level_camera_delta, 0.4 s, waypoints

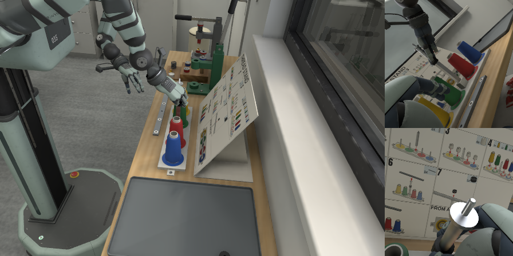R -14 513 789, 15 88 45, 83 13 -54, 18, tips 13 25 104, 20 54 105, 5 57 106, -8 34 49. L -199 594 967, 34 87 -36, -61 49 62, 81, tips 13 11 103, 20 -89 104, 5 -89 105, -8 -34 56. Base. Camera 1430, 4 62 78, 100 -7 0

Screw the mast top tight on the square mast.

R496500500499527501502t499498500i500501499m500502500r500500500 L499500499500500500500t500500500i500500500m500500500r500500500 B499500500
